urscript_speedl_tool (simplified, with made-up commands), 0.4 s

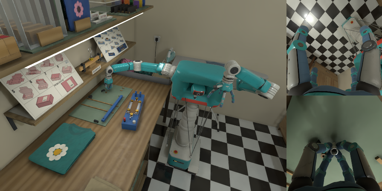R -310 918 1384, -10 99 5, 91 11 -41, 7, tips 0 -14 122, 14 0 122, 0 7 121, -6 0 121. L 509 609 841, 0 100 -1, -95 0 32, 126, tips 0 73 123, 73 0 123, 0 -73 123, -73 0 123. Base. Camera 1773, 2 58 81, 100 -4 0

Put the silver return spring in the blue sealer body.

right: speedl(in_tool([0.001, 0.003, -0.019, 0.36, -0.03, 0.00]), a=5)
right: rq_move(255)
right: set_thumb([0.000, 0.000, 0.000])
right: set_index([0.000, -0.001, 0.002])
right: set_middle([0.004, 0.001, 0.004])
right: set_ring([0.000, -0.003, 0.002])
left: speedl(in_tool([0.000, 0.000, 0.000, 0.00, 0.00, 0.00]), a=5)
left: rq_move(0)
left: set_thumb([0.000, 0.000, 0.000])
left: set_index([0.000, 0.000, 0.000])
left: set_middle([0.000, 0.000, 0.000])
left: set_ring([0.000, 0.000, 0.000])
set_base([0.000, 0.000, 0.000])
